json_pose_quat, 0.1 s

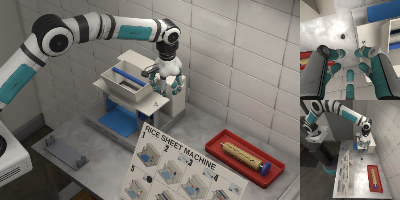R 729 -99 283, 2 3 -100, 83 56 3, 43, tips 0 -29 146, 28 -9 146, 18 24 146, -17 24 147, -29 -9 146. Base. Camera -195 -1190 1438, 47 60 -65, 78 -63 -3
{"arm": {"position": [0.729, -0.099, 0.283], "rotation": [0.001, 0.470, 0.882, 0.019], "gripper": 0.043, "thumb": [0.000, -0.029, 0.146], "index": [0.028, -0.009, 0.146], "middle": [0.018, 0.024, 0.146], "ring": [-0.017, 0.024, 0.147], "little": [-0.029, -0.009, 0.146]}, "base": [0.000, 0.000, 0.000]}

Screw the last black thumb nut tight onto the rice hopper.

{"arm": {"position": [0.734, -0.127, 0.244], "rotation": [-0.008, 0.303, 0.952, 0.047], "thumb": [0.000, -0.030, 0.146], "index": [0.029, -0.009, 0.146], "middle": [0.019, 0.023, 0.146], "ring": [-0.016, 0.025, 0.146]}}
